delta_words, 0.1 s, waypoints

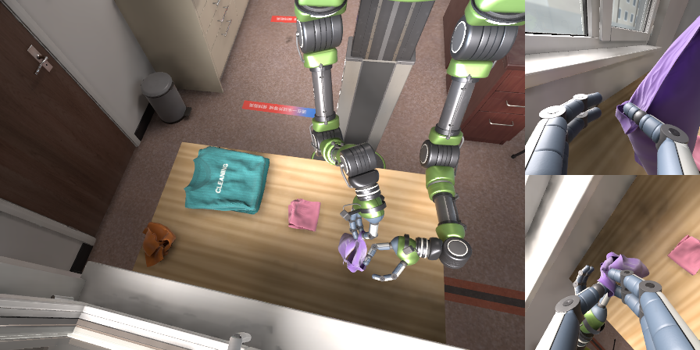R 184 880 232, -8 92 -39, -51 30 81, 0, tips 0 -6 146, 12 3 148, -12 2 147. L 230 999 153, -87 26 -42, -44 -1 90, 30, tips 0 24 145, 12 -23 147, -12 -23 147. Base. Camera 2022, -10 89 44, 99 11 0

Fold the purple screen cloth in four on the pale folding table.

R away 1 tipaway 0 open 1t500519490i500484492m500487493 L down 10 tipaway 0 open 1t500500500i500500500m500500500 B500500500
